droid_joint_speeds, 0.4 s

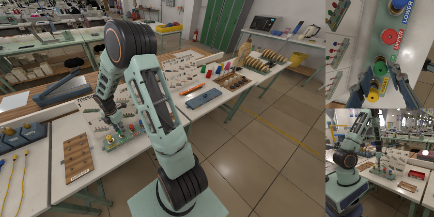R joints 6 35 20 110 -19 37 87, 487 84 102, 1 0 -100, -87 -50 -1, 39. Torso joints 387. Base. Camera -13 89 725, 58 -39 -71, -56 -83 0

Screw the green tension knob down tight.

[0.43, 0.13, 0.55, 0.01, -0.53, 0.13, -1.82, 0.72, 0.001, 0.000, 0.000, 0.000]
